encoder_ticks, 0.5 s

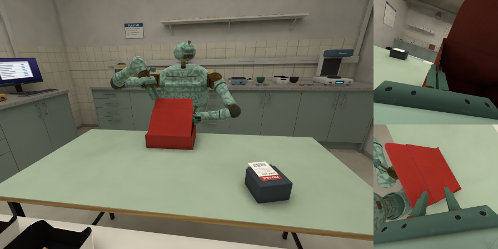R joints 103 40 -65 103 131 -103 22, 524 -106 269, 19 45 -87, 96 -27 7, 41. L joints 65 30 -99 121 -8 -128 145, 512 108 127, 97 9 21, 7 -99 10, 2. Torso joints 249. Base. Camera 1530 221 487, -93 -13 -35, -13 99 -2
3224,2505,1307,3220,3541,871,2300,41,2784,2392,917,3426,1960,591,3696,2,249,0,0,2048

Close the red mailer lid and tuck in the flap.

3261,2419,1283,3107,3710,761,2195,41,2784,2393,918,3427,1963,594,3698,3,248,0,0,2048
